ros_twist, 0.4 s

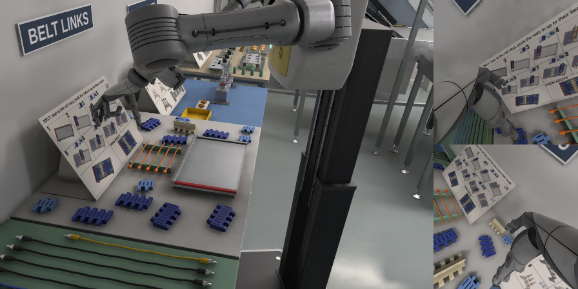R 459 -462 211, 0 0 -100, 98 21 0, 104, tips 9 -10 133, 26 112 135, 6 113 135, -11 43 72. L 594 8 237, 0 1 -100, -100 3 0, 104, tips 9 10 133, 26 -112 135, 6 -113 135, -11 -43 72. Base. Camera 429 1035 729, -12 -87 -48, -99 10 6

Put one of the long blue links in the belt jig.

right_twist: {linear: {x: 0.079, y: 0.022, z: -0.160}, angular: {x: 0.01, y: -0.02, z: 1.02}}
right_gripper: {position: 0.104}
right_thumb: {thumb_x: 0.000, thumb_y: 0.000, thumb_z: 0.000}
right_index: {index_x: 0.000, index_y: 0.000, index_z: 0.000}
right_middle: {middle_x: 0.000, middle_y: 0.000, middle_z: 0.000}
right_ring: {ring_x: 0.000, ring_y: 0.000, ring_z: 0.000}
left_twist: {linear: {x: 0.074, y: 0.165, z: -0.153}, angular: {x: 0.00, y: -0.02, z: -0.26}}
left_gripper: {position: 0.104}
left_thumb: {thumb_x: 0.000, thumb_y: 0.000, thumb_z: 0.000}
left_index: {index_x: 0.000, index_y: 0.000, index_z: 0.000}
left_middle: {middle_x: 0.000, middle_y: 0.000, middle_z: 0.000}
left_ring: {ring_x: 0.000, ring_y: 0.000, ring_z: 0.000}
cmd_vel: {linear: {x: 0.000, y: 0.000}, angular: {z: 0.000}}
